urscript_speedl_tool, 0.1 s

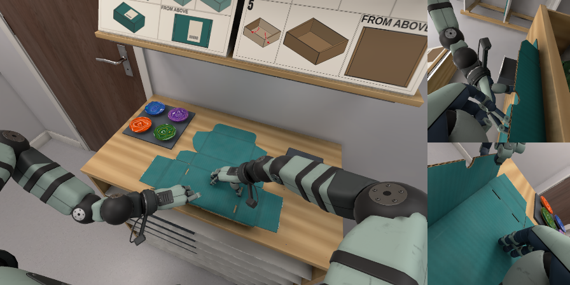R 54 632 353, -3 100 3, -89 -4 45, 81, tips 13 -11 103, 18 89 104, 3 89 106, -11 90 102. L -61 585 290, 38 80 47, -88 46 -8, 33, tips 13 -8 92, 12 -71 93, 5 -37 62, -9 -34 56. Base. Camera 645, 2 75 66, 100 -2 0

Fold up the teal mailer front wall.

speedl(in_tool([0.000, 0.000, 0.000, 0.00, 0.00, 0.00]), a=5) # right
rq_move(0) # right
set_thumb([0.000, 0.000, 0.000]) # right
set_index([0.000, 0.000, 0.000]) # right
set_middle([0.000, 0.000, 0.000]) # right
set_ring([0.000, 0.000, 0.000]) # right
speedl(in_tool([-0.063, -0.029, 0.040, 0.00, 0.00, 0.00]), a=5) # left
rq_move(156) # left
set_thumb([0.000, 0.000, 0.000]) # left
set_index([0.000, 0.000, 0.000]) # left
set_middle([0.000, 0.000, 0.000]) # left
set_ring([0.000, 0.000, 0.000]) # left
set_base([0.000, 0.000, 0.00])
